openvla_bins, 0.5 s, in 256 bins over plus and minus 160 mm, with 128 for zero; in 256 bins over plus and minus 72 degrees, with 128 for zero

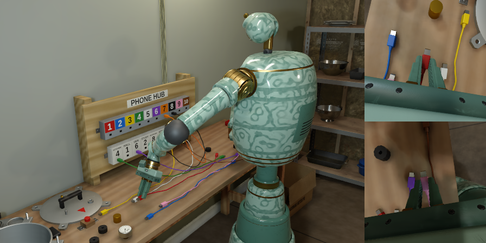R 348 152 1920, 30 71 64, 81 17 -57, 14. L -174 317 1458, -31 95 -9, -76 -19 62, 14. Base. Camera 818, -2 -95 -32

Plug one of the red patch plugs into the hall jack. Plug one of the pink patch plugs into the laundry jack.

70 82 146 104 81 122 1 119 64 173 129 184 146 1 128 128 128
